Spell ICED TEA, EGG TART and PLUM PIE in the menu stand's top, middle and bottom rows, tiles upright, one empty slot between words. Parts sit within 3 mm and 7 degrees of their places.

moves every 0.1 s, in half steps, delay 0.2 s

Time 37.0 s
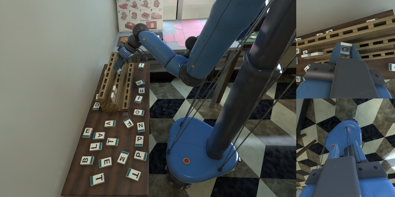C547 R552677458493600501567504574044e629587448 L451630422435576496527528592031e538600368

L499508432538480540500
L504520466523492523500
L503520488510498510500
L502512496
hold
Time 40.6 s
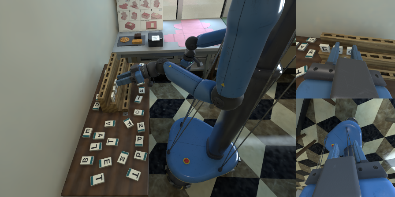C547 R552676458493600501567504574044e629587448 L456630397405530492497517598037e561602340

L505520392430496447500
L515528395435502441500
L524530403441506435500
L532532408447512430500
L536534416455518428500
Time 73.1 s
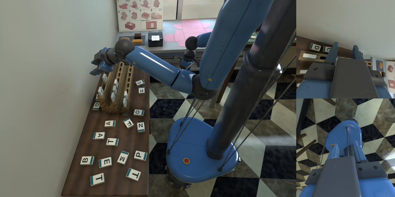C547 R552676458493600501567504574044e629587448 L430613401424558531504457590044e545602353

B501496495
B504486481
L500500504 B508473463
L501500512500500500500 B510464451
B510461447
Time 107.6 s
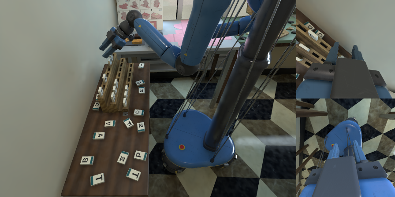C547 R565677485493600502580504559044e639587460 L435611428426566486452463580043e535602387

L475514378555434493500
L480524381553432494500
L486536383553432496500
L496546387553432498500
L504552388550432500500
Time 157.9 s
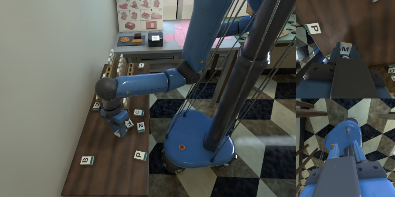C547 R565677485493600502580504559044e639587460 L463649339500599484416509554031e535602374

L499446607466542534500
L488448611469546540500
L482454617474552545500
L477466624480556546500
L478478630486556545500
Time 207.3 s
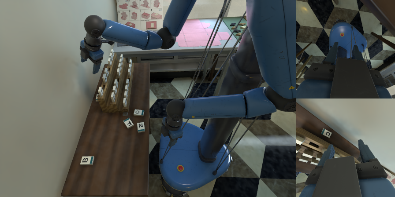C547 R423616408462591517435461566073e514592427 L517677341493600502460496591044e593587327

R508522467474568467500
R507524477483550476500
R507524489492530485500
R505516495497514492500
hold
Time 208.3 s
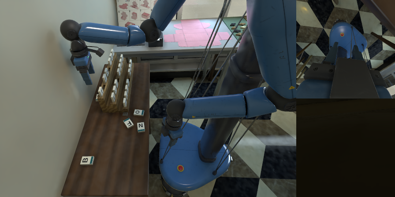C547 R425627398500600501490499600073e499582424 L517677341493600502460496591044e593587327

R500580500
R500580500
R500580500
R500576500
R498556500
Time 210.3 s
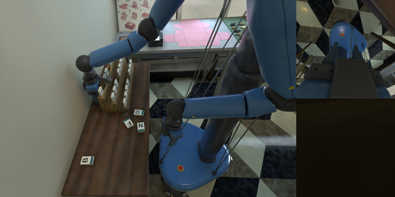C547 R425662398500600500491500600047e498581423 L517677341493600502460496591044e593587327

R516392450496490513500
R524392434494486515500
R533392429494484515500
R542394432492484515500
R550398435492484515500
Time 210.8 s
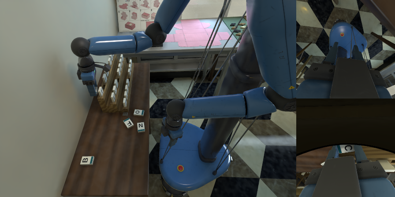C547 R427636387490599496483502599047e505586422 L517677341493600502460496591044e593587327

R556398436492482515500
R560402434490480515500
R559408428490476515500
R553422413495470511500
R544446400501464506500
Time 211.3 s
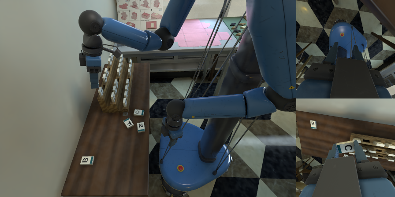C547 R441607369477596485467506594047e513589417 L517677341493600502460496591044e593587327

R527512414515458490500
R513578440529458476500
R509616475529470474500
R512628500524482479500
R512632513514492486500
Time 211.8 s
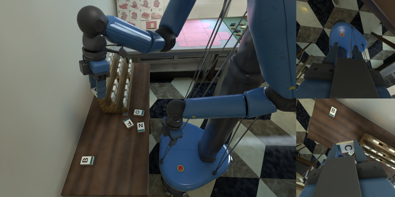C547 R451604347486598487437501577047e511582404 L517677341493600502460496591044e593587327

R510630513507498491500
R509632511503500496500
R507630507
R505612505500500500500
R503588506
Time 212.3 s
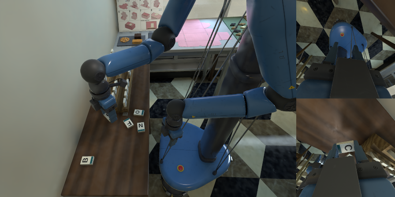C547 R454640348500600500430500572047e512582403 L517677341493600501460496591044e593587327

R503558506
R502534504
R500520502
R500512502
hold
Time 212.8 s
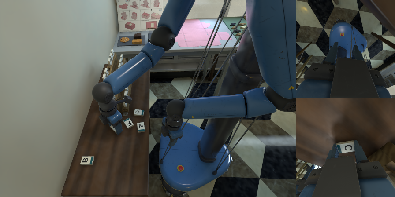C547 R455661349500600500430500572047e511581403 L517677341493600502460496591044e593587327

R500506500500500500513
hold
hold
hold
hold
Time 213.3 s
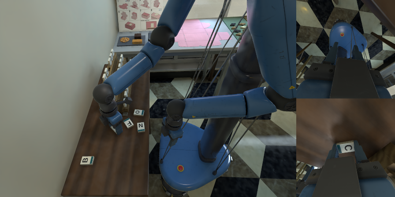C547 R455662349500600500430500572047e510581402 L517677341493600501460496591044e593587327

hold
R500504500500502500500
R500494500498512498500
R500482500498526496500
R498472502495550491500
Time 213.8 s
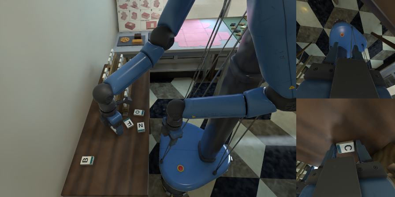C547 R455662349500600500431500573060e510581402 L517677341493600502460496591044e593587327

R499470504492574485484
R501474504494586481500
R499478504495590478500
R497482504497590476500
R497486504498588472500
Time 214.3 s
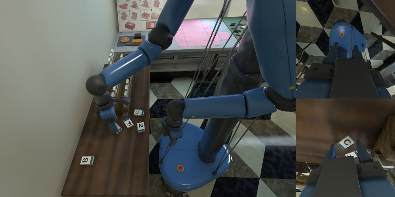C547 R455655350510599491487510599060e509582405 L517677341493600502460496591044e593587327

R496490502500586472500
R496496502501580474500
R496504502501558480500
R498510500500534488500
R500508500501516494500
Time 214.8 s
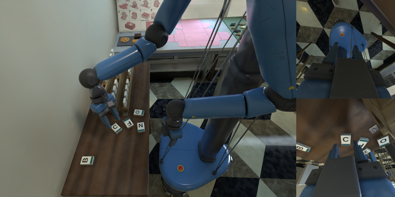C547 R454653351522595478563503577044e505581409 L517677341493600502460496591044e593587327

hold
hold
hold
R500512500
R500524500500502500500
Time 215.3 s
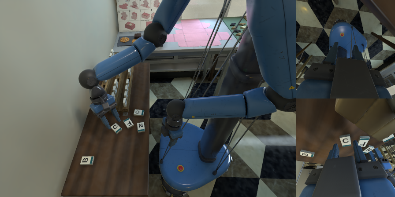C547 R454654351524594476571500570044e504580409 L517677341493600502460496591044e593587327

R500526500
R500524500
R500514500
R500506500498500500472
hold
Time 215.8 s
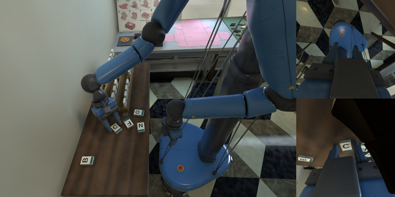C547 R454660351524594476572500569044e502578408 L517677341493600502460496591044e593587327

hold
hold
hold
hold
R500498500
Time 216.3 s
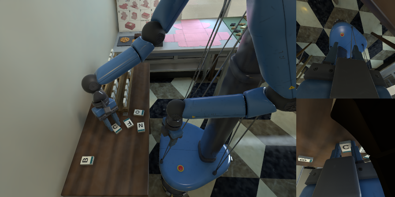C547 R454660351524594475572501569031e502578408 L517677341493600502460496591044e593587327

R500484500502496504500
R498468500503492512500
R497454508505484524500
R498446516506478533500
R499442522507474539500
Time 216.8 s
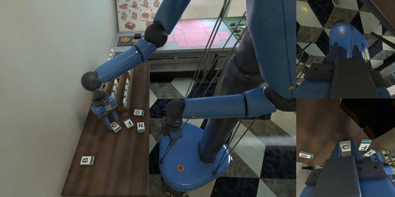C547 R453656351518596478569504573031e505581409 L516677341493600502460496591044e593587327

R500436534510474547500
R500430544513476553500
R495422555515478557500
R487412574518478564500
R476406594523480572500
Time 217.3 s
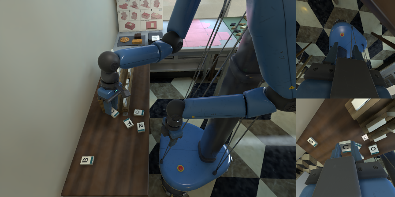C547 R453640359484598485547520586031e523594418 L517677341493600502460496591044e593587327

R457412604530480577500
R445434604538478576500
R441472594543476569500
R450506569539480556500
R474530534524488531500
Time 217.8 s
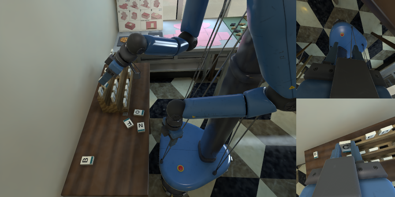C547 R443616386424566498510514599031e543602435 L517677341493600502460496591044e593587327

R495534509
R500520500
hold
hold
hold
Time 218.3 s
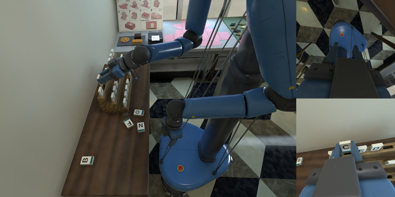C547 R438622393413550501501500600031e551603442 L517677341493600502460496591044e593587327

R502508502500500512500
R506514501501500522500
R508518501501500524500
R506518499500500518500
R504516498501500510500
R502516498501500504500
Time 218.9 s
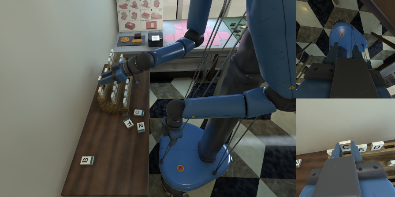C547 R439625393408538501501500600031e554603444 L517677341493600502460496591044e593587327

R500516500
R500516500
R500514500
R500508500
R500504500
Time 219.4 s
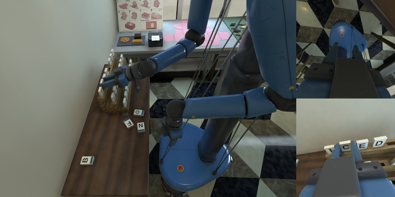C547 R439629393406534501501500600031e554603444 L517677341493600502460496591044e593587327

hold
hold
R500500500500500500510
R500500500500500500506
hold
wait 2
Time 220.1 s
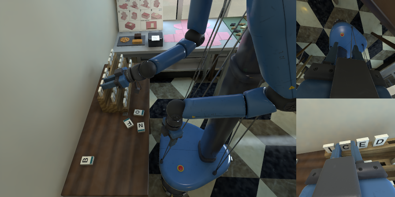C547 R439630393406534501501500600031e554603444 L517677341493600502460496591044e593587327

hold
R506494501
R518484500
R535470508
R556456525
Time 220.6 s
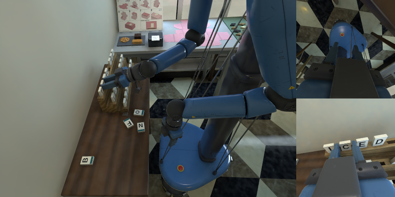C547 R440630393406534501501500600037e555603445 L517677341493600502460496591044e593587327

R568450544500500500513
R566454560
R552464558
R534476542
R515486524
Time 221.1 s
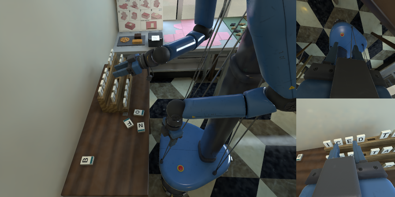C547 R456618403406534501501500600048e567601457 L517677341493600502460496591044e593587327

hold
R500500500
hold
hold
hold
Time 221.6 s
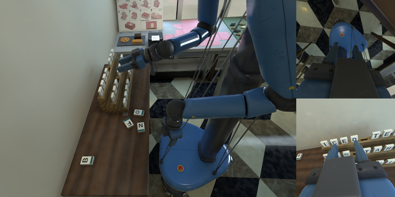C547 R459616407406534501501500600050e573599462 L517677341493600502460496591044e593587327

hold
hold
hold
hold
hold
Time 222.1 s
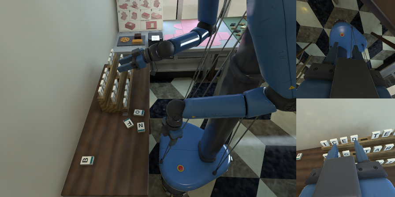C547 R459616407406534501501500600050e573599462 L517677341493600502460496591044e593587327

hold
hold
hold
hold
hold
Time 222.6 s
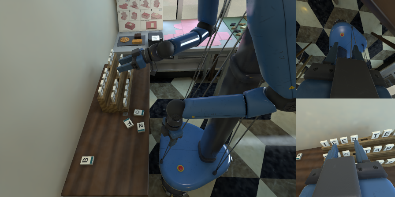C547 R459616407406534501501500600050e573599462 L517677341493600502460496591044e593587327

done
